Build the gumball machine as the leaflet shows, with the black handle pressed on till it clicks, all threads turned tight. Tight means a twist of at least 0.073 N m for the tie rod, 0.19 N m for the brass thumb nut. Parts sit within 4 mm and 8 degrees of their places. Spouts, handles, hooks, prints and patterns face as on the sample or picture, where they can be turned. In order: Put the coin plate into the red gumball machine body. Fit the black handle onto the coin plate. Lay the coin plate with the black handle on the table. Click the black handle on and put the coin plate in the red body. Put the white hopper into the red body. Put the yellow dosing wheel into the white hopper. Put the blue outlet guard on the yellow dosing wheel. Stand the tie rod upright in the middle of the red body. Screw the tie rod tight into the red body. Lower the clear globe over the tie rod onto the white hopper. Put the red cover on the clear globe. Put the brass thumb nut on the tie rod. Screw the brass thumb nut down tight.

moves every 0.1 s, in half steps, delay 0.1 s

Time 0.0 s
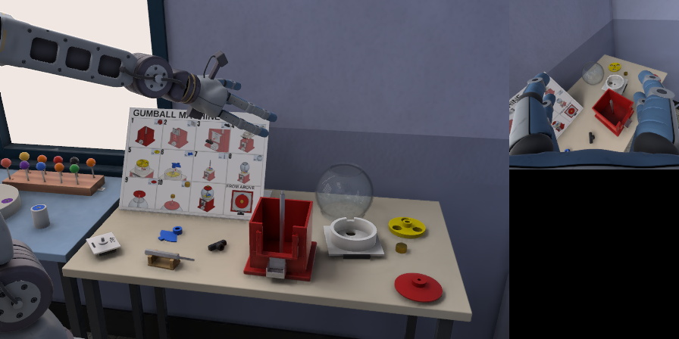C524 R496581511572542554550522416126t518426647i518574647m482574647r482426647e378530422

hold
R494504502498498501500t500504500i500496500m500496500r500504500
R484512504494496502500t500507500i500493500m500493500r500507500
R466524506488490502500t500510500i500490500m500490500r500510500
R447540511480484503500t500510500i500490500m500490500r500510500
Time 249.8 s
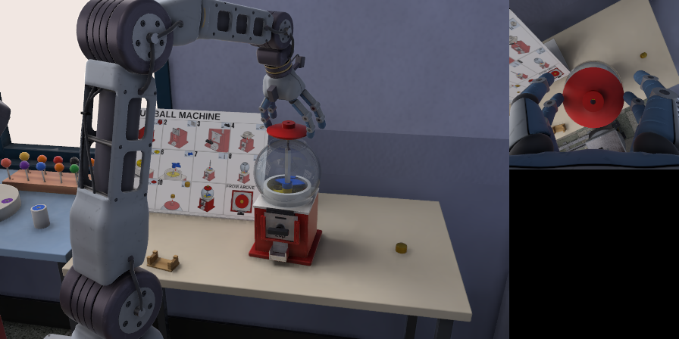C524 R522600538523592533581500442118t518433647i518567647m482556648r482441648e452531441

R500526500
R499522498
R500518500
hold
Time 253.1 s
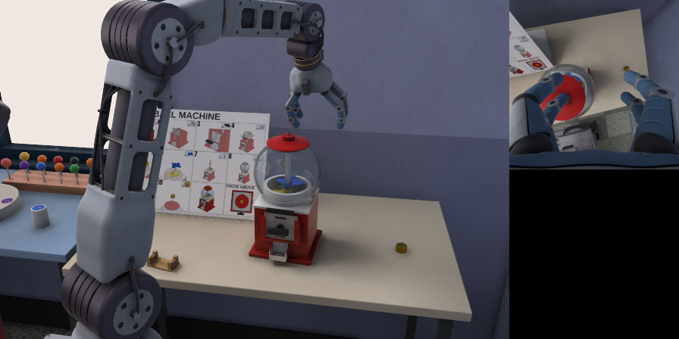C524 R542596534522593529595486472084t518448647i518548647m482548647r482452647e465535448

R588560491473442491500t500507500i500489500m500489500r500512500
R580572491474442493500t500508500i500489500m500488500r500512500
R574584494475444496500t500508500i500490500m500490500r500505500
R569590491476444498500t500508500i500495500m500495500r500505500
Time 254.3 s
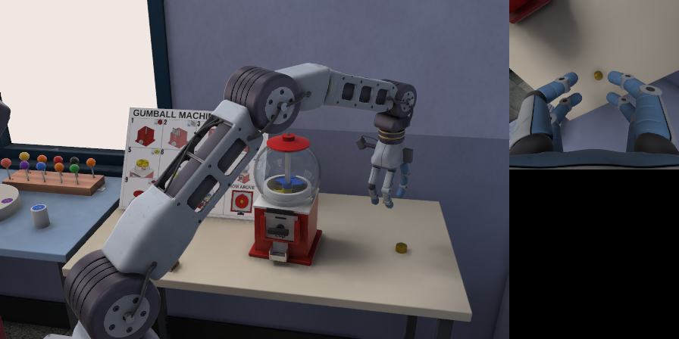C524 R583649528504600502555496583044t518470647i518529647m482529646r482470647e508572472

R548586491498454505500
R536572493499466503500
R522554496498480501500
R510538498500492500500
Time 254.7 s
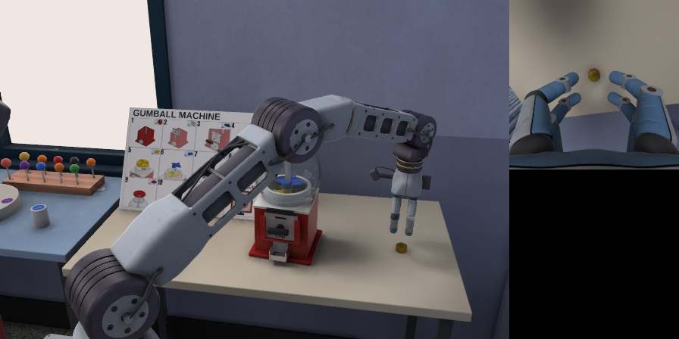C524 R591664526500600500531500595044t518470647i518530647m482530646r482470647e515582474

R502520499
R500508500500500500500
hold
hold
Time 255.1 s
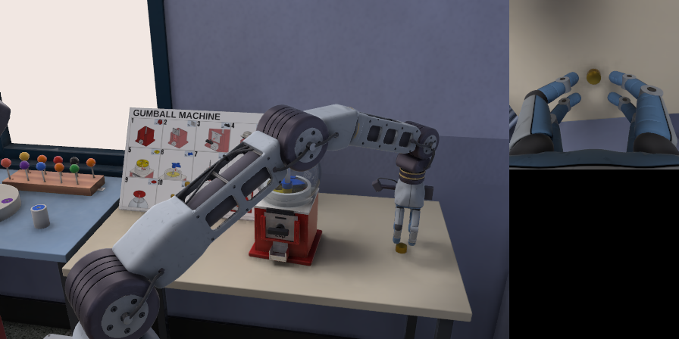C524 R593669526500600500527500596044t518470647i518530647m482530646r482470647e517585475

R498510501
R496522501
R496534501
R498538501
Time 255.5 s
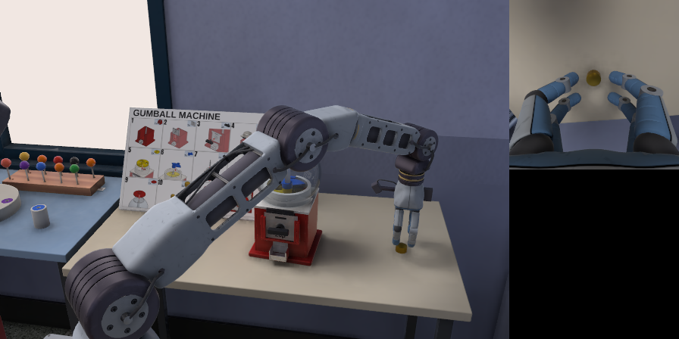C524 R592671526500600500527500596044t518470647i518530647m482530646r482470647e517586475

R500536500
R500526500
R500512500
hold
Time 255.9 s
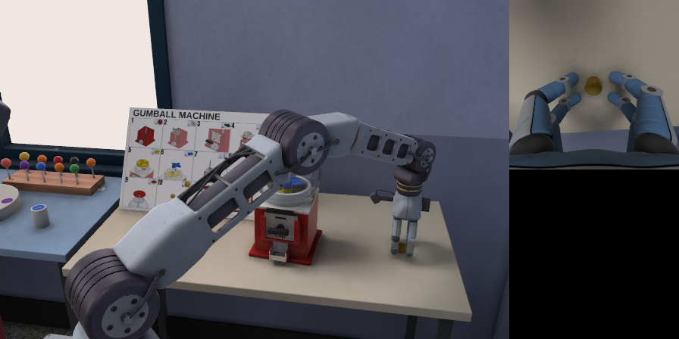C524 R592678527500600500527500596044t518470647i518530647m482530646r482470647e518588476

R500500500
hold
Rt500502500i500498500m500499500r500502500
R500502500t500505500i500495500m500495500r500505500
Rr500505500
R500502500t500505500i500495500m500495500r500505500
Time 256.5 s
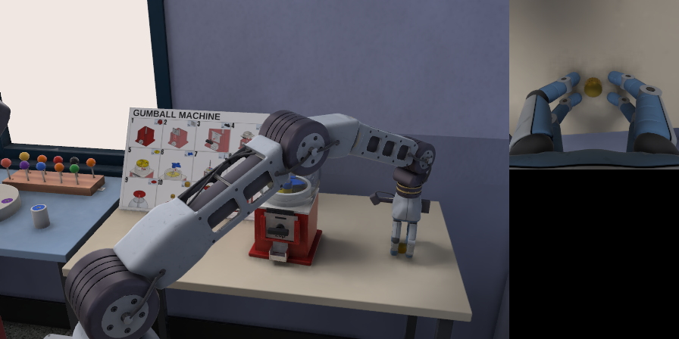C524 R592679527500600500527500596038t518473647i518527647m482527646r482473647e518588476

Rt500505500i500495500m500495500r500505500
Rt500505500i500495500m500495500r500505500
Rt500505500i500495500m500495500r500505500
Rt500505500i500495500m500495500r500505500
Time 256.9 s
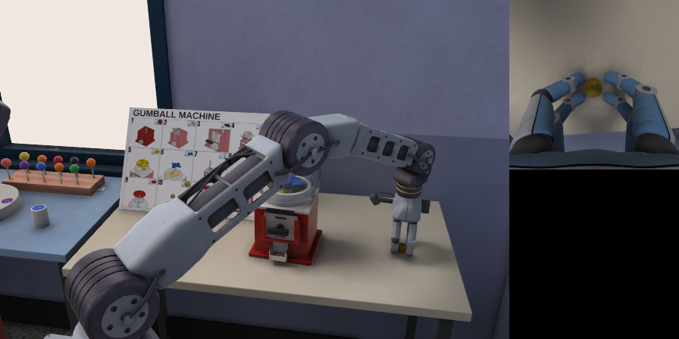C524 R592679527500600500527500596025t518480646i518521646m482521646r482479647e518588476

Rt500505500i500495500m500495500r500505500
Rt500505500i500495500m500495500r500505500
Rt500505500i500495500m500495500r500505500
Rt500505500i500495500m500495500r500505500
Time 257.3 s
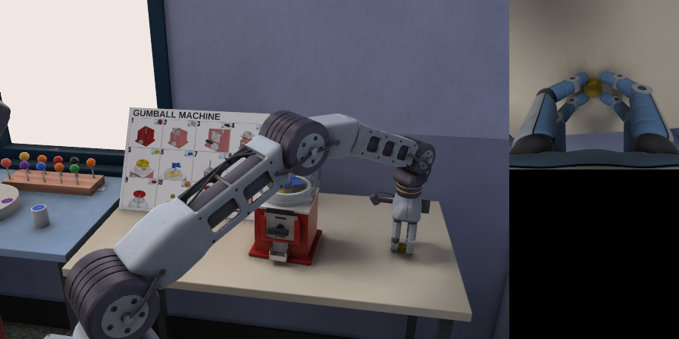C524 R592679527500600500527500596015t518485646i518516646m482516646r482483647e518588476

Rt500505500i500495500m500495500r500505500
Rt500505500i500495500m500495500r500505500
Rt500505500i500495500m500495500r500505500
Rt500505500i500495500m500495500r500505500
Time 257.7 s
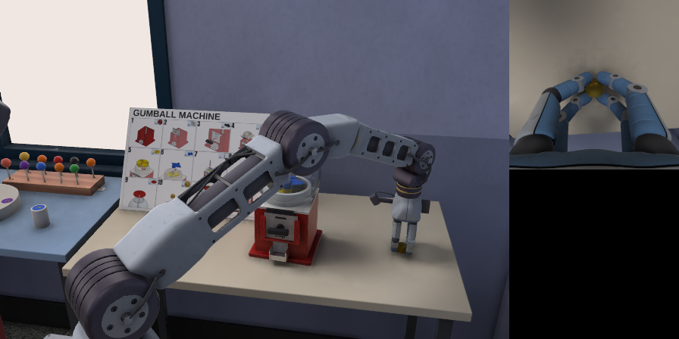C524 R592679527500600500527500596004t518491647i518511647m482511647r482489647e518588476

Rt500501500i500498500m500495500r500505500
R500500500t500502499i500498499m500498499r500502499
R499490498t500514493i500480490m500481490r500519490
R498474501500498500500t500526485i500465477m500466477r500534477
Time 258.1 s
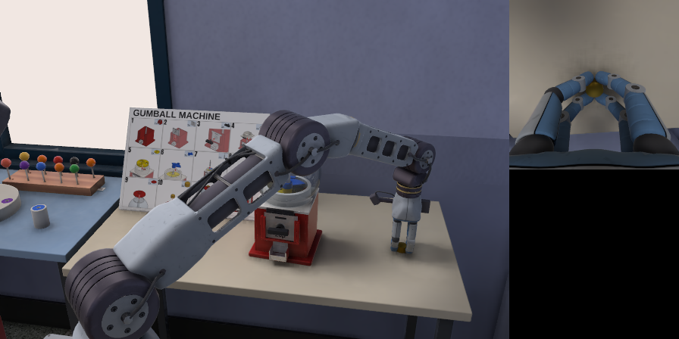C524 R592679527500600500527500596001t518493647i518510647m482508647r482491647e518588476

R491450503500490500500t500528481i500461472m500462472r500538472
R481432507500478500500m500464474r500536474
R467424510501464502500t499528481i500461470m500463472r500536472
R457424516499452503500t499527481i500460469m500462470r500538470
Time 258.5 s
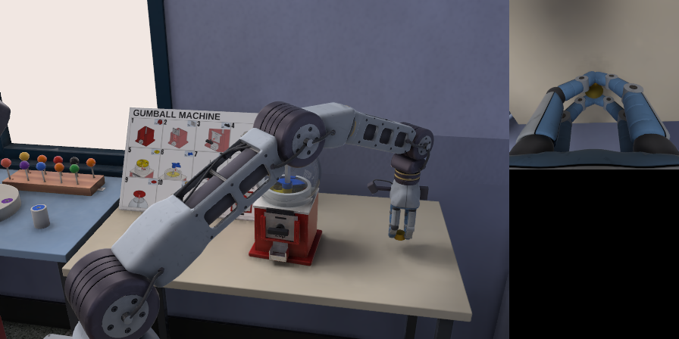C524 R588666528500600500513500599000t520498644i518505645m482503644r482497644e514581475

R448424520499442503500t499527480
R445418518500438500500i500460468m500462469
R445416514500438500500
R446414516500438500500
